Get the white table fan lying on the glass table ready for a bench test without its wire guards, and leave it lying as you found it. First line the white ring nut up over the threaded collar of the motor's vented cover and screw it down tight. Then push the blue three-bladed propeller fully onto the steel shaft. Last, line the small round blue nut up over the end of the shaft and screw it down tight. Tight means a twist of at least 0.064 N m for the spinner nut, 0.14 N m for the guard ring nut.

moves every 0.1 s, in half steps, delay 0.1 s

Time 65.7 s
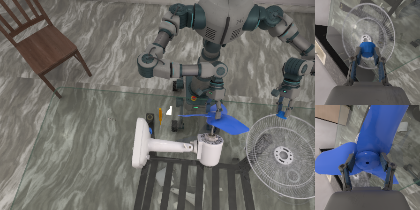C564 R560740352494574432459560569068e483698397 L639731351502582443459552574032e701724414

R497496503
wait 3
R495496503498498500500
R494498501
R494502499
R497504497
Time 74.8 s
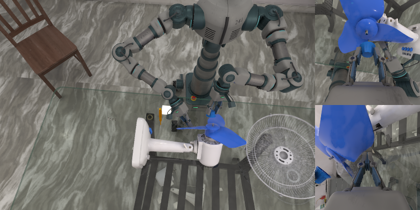C564 R535770346551550430433574504000e448723434 L561743358483590460406473478032e647715383

hold
hold
L509496488
L514496474
L515498470498500502500
L512502474
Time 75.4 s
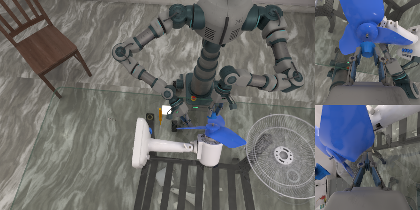C564 R535770346551550430433574504000e448723434 L562743354483590461406473478032e649715383

L508506483
L503508488
hold
hold
hold
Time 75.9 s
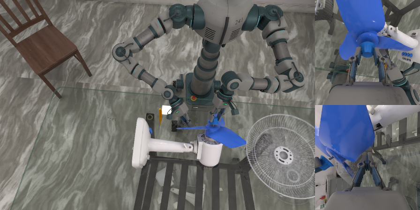C564 R535770346551550430433574504000e448723434 L563745350483590460406472478032e650716384

hold
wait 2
L502496500
L502498498
L502500498
L502502498
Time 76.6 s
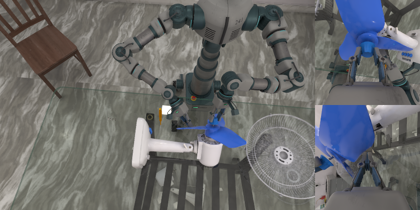C564 R535770346551550430433574504000e448723434 L563745349483590460406472478032e650716384

L500502498
L501502496
L503502497
L503502497
L502502498
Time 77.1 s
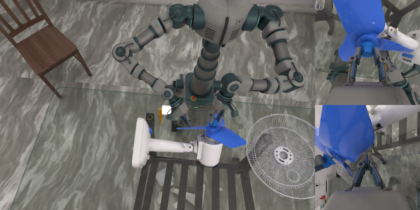C564 R535770346551550430433574504000e448723434 L563746348483590460406472478032e649716384

L500502498
L500504498
L502504498
L502496502
hold
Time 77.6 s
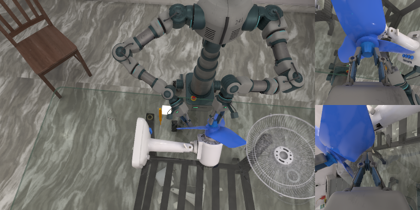C564 R535770346551550430433574504000e448723434 L563748347483590460406472478032e649717384

hold
hold
hold
hold
L502496502498502498500
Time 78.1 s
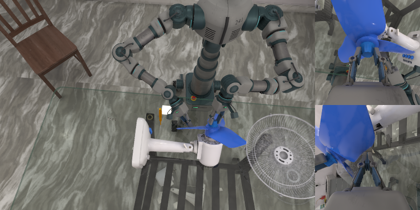C564 R535770346551550430433574504000e448723434 L563748347483590460406472478032e649717384

L500496502497518483500
L498496500498534469500
L498496502498542463500
L498498502496544460500
L498498502496542460500
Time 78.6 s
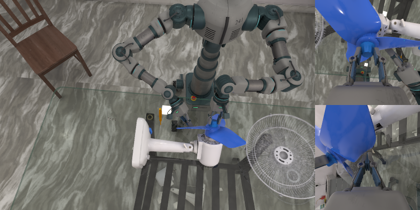C564 R535770346551550430433574504000e448723434 L562747347497592461400500508032e642710382

L498498502496542460500
L498498502496542460500
L498498502496542460500
L497498503496542460500
L497498503496542462500
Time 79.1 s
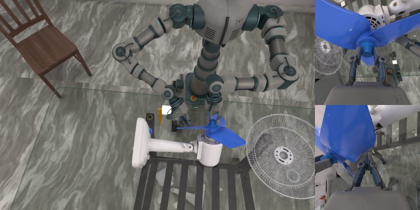C564 R535770346551550430433574504000e448723434 L561748347513589457416533543032e635703381

L497498503496542460500
L497498503496542460500
L497498503496544460500
L499498504495540464500
L499498504496524479500
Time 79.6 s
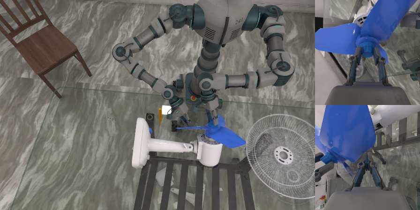C564 R535770346551550430433574504000e448723434 L561748348526580446457559568032e627696382

L500496502
hold
hold
L500496502500500502519
hold
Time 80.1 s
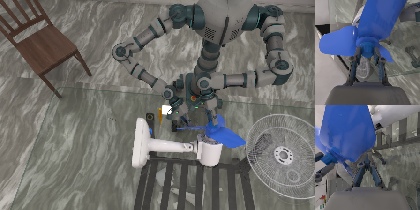C564 R535770346551550430433574504000e448723434 L561749348527578444466562570032e626695382

hold
hold
hold
hold
L506498501496490518500
L508498500493470550500
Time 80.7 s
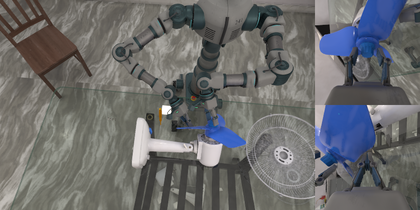C564 R535770346551550430433574504000e448723434 L560748348525579444463562570051e626695382

L510498500489456569500
L512500503486450575500
L509500504483448572500
L505502503479446569500
L503502503482442566500
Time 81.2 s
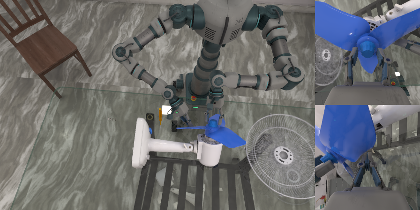C564 R536770346551550430433574504000e449723434 L562749348498577437407521529051e644708382

L502500502491438561500
L502498502498436559500e497536505
L502498502502436558500e496510501
L502498502503450546500e496494499
L502498502500476520500
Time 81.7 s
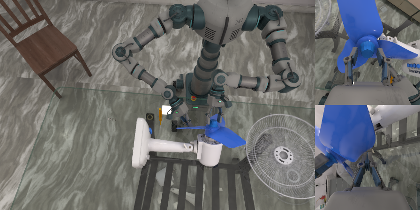C564 R535770346551550430433574504000e448723434 L562749348495574433408470474051e645715383

hold
L502496502500500500500
hold
hold
hold
L504498501500500500460
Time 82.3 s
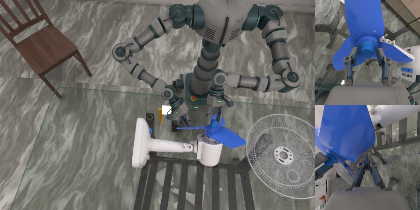C564 R535770346551550430433574504000e448723434 L562749348495573432410468471051e645715383

L504498501500500500460
L502498502500500500460
L502496502500500500464
hold
hold
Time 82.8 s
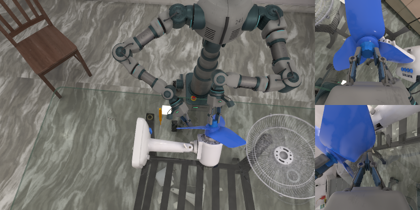C564 R535770346551550430433574504000e449723434 L562749348496574432410468471032e645715383

L502496502499518485500
L500496502497550456500
L500496502495570436500
L500496502494576431500
L500496502494576431500
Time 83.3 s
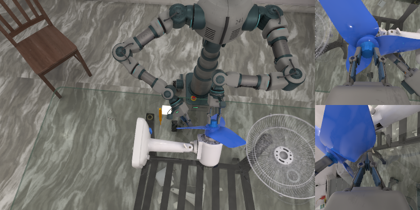C564 R536770346551550430433574504000e449723434 L562749348496573432400503509032e645708382

L500496502496576432500e492438498
L500496502496576432500
L500496502496576432500
L500496502496578432500
L500496502496578432500
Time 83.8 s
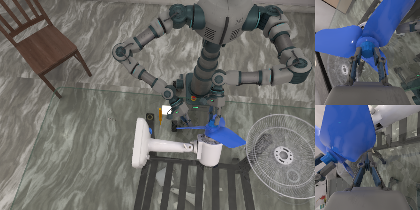C564 R535770346551550430433574504000e448723434 L562750348495573432461561569032e642689382

L500494502497578430500
L500494502496576432500
L500494502497576430500e477448511
L500494502495576429500
L500494502495576429500
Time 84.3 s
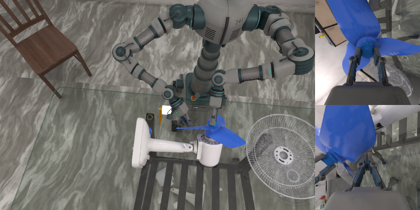C564 R535770346551550430433574504000e448723434 L562750348494574433548561563032e639678384

L500494502494576431500
L500494502495576429500
L500494502495576429500
L500494502494576431500e467460520
L498494502493578429500
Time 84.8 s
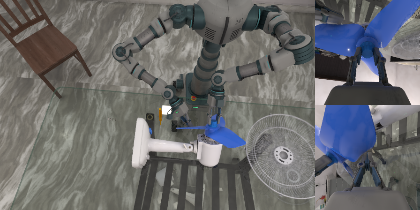C564 R535770346551550430433574504000e448723434 L563750348495575434599510503032e633666388

L498494502493578429500
L498494502494576431500
L498494502495560448500
L498494502497530475500
hold
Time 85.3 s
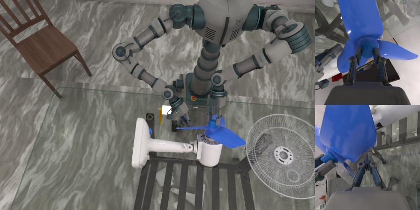C564 R535770346551550430433574504000e448723434 L563750348496575434571456445032e625656394

hold
L502496502500500500500
hold
hold
hold
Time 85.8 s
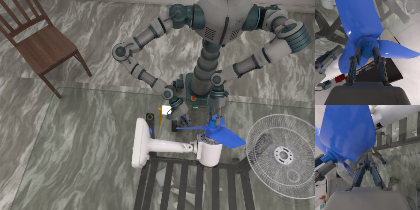C564 R535770346551550430433574504000e448723434 L563750348496575434570455445032e625656394

L502496502500500502517
hold
hold
hold
L503498503500498502500
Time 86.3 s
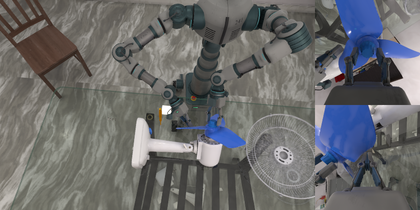C564 R535770346551550430433574504000e448723434 L563750348495575434571456445049e625656394

L502498502501472525500
L500496502503442554500
L500496500504428566500
L502496502506426569500e525538479
L503498503505424571500
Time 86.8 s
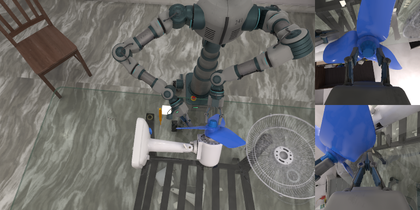C564 R535771346551550430433574504000e449723434 L562750348495574433599497489049e631663390

L502498502505422573500
L502498502505424571500
L502496500503424570500e520542484
L504498501503424570500
L502498502505424571500
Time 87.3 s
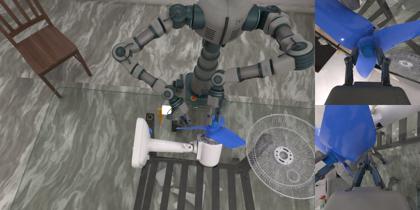C564 R535770346551550430433574504000e449723434 L562750348495574433562555556049e638675385

L502498502505424571500
L502498502503424570500e510546490
L502498502503424570500
L502498502505424571500
L504496501505422571500
